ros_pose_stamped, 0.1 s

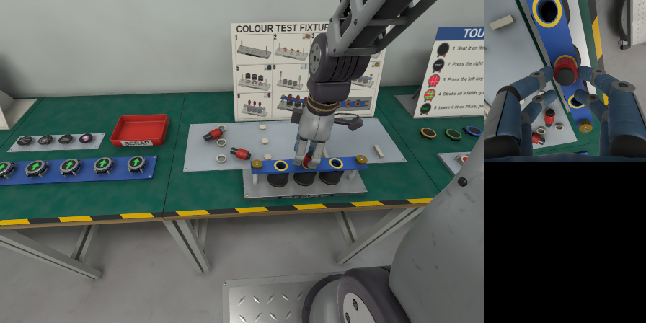R 654 0 121, 1 0 -100, -96 29 -1, 29, tips 19 -22 147, 18 23 147, -18 20 146, -18 -21 147. Base. Head -4 51. Camera 298 185 546, 63 -4 -78, -7 -100 0
pose: {position: {x: 0.6541, y: 0.0002, z: 0.1212}, orientation: {x: -0.596, y: 0.803, z: -0.003, w: 0.001}}
gripper: {position: 0.0291}
thumb: {thumb_x: 0.0189, thumb_y: -0.0216, thumb_z: 0.1473}
index: {index_x: 0.0184, index_y: 0.0235, index_z: 0.1469}
middle: {middle_x: -0.0184, middle_y: 0.0203, middle_z: 0.1465}
ring: {ring_x: -0.0184, ring_y: -0.0206, ring_z: 0.1467}
base: {forward: 0.0000, left: 0.0000, turn_left: 0.000}
head: {pan: -0.066, tilt: 0.887}

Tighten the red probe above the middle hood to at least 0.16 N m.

pose: {position: {x: 0.6543, y: 0.0001, z: 0.1209}, orientation: {x: -0.596, y: 0.803, z: -0.003, w: 0.001}}
gripper: {position: 0.0129}
thumb: {thumb_x: 0.0189, thumb_y: -0.0146, thumb_z: 0.1443}
index: {index_x: 0.0184, index_y: 0.0125, index_z: 0.1440}
middle: {middle_x: -0.0184, middle_y: 0.0113, middle_z: 0.1435}
ring: {ring_x: -0.0184, ring_y: -0.0116, ring_z: 0.1437}
